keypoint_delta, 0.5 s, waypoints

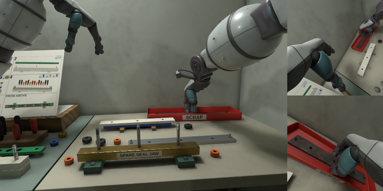R 211 217 748, 1 100 2, 5 -2 100, 37, tips 21 26 153, 33 84 155, 9 83 155. L -217 -71 659, 0 100 0, -53 0 -85, 119, tips 21 14 152, 30 -130 154, 6 -130 154. Base. Camera 242, -1 17 98, 100 3 0

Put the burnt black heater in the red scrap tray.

R500504500499500490500500509t500494500i500505500m500506500 L500500501 B500500500
